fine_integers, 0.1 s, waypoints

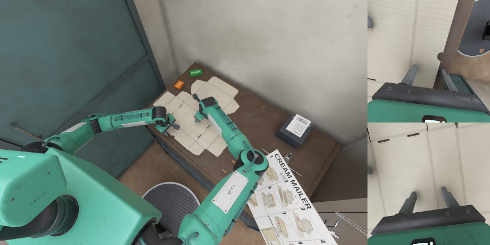R 657 17 39, 6 30 -95, 98 -20 0, 66. L 496 140 37, 7 -2 -100, -98 20 -7, 59. Base. Camera 223 -277 1004, 32 34 -88, 51 -85 -14
65737,1712,3904,-22644,-18487,-3602,6650,49578,14033,3708,-19618,24008,-851,5945,0,0,0

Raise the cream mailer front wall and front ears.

65184,1640,2027,-22661,-18565,-3430,6714,50450,13867,3530,-19569,24041,-860,6016,-11,10,5
